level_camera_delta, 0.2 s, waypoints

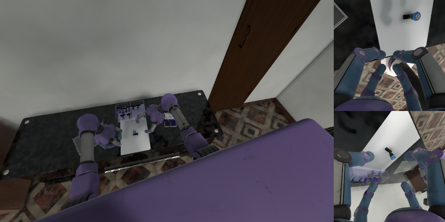R -146 849 480, -60 79 -10, -78 -61 -13, 100, tips 0 -60 179, 59 0 179, 0 59 179, -60 0 179. L -335 875 356, 26 97 2, 63 -18 76, 32, tips 0 26 179, 26 0 179, 0 -26 179, -25 0 179. Camera 998, 0 82 57, 100 0 0

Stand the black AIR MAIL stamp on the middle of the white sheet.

R502498500500500501501t500500500i500500500m500501500r500500500 L499498500500501500501t500499499i500499501m500500500r500500500
